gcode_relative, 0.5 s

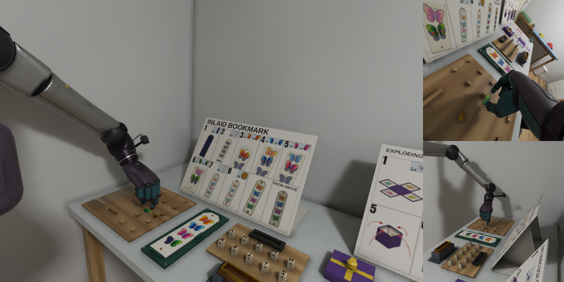R 583 48 37, 0 0 -100, -20 -98 -1, 13, tips 15 28 124, 15 67 126, 7 44 74, -10 40 66, -22 39 60. Base. Camera -6 -306 423, 93 25 -26, 27 -96 4

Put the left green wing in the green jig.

G91 G1 X-0.6 Y0.6 Z-4.8 A-0.2 B-0.1 C-0.3 S13.0
